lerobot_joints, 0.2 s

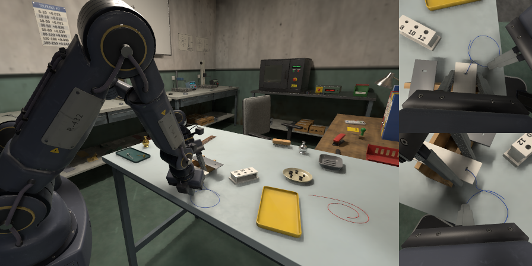R joints 14 32 6 120 -21 4 -26, 477 -191 16, 41 28 -87, 55 -83 0, 0. L joints -13 65 23 69 -18 43 -52, 550 -146 43, 3 -50 -87, -100 -7 0, 51. Torso joints 513. Base. Camera 119 -660 425, 62 72 -31, 76 -65 -2
{"right_j1.pos": 13.9, "right_j2.pos": 31.7, "right_j3.pos": 6.2, "right_j4.pos": 119.9, "right_j5.pos": -21.3, "right_j6.pos": 4.2, "right_j7.pos": -26.3, "right_grip.pos": 0, "left_j1.pos": -13.2, "left_j2.pos": 65.5, "left_j3.pos": 22.8, "left_j4.pos": 69.3, "left_j5.pos": -17.9, "left_j6.pos": 42.7, "left_j7.pos": -51.5, "left_grip.pos": 46, "t1.pos": 513.0, "forward.pos": 0.0, "left.pos": 0.0, "turn_left.pos": 0.0}

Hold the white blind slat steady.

{"right_j1.pos": 13.9, "right_j2.pos": 31.7, "right_j3.pos": 6.2, "right_j4.pos": 119.9, "right_j5.pos": -21.3, "right_j6.pos": 4.1, "right_j7.pos": -26.3, "right_grip.pos": 0, "left_j1.pos": -13.2, "left_j2.pos": 65.5, "left_j3.pos": 22.8, "left_j4.pos": 69.3, "left_j5.pos": -17.9, "left_j6.pos": 42.7, "left_j7.pos": -51.5, "left_grip.pos": 42, "t1.pos": 513.0, "forward.pos": 0.1, "left.pos": 0.0, "turn_left.pos": 0.0}
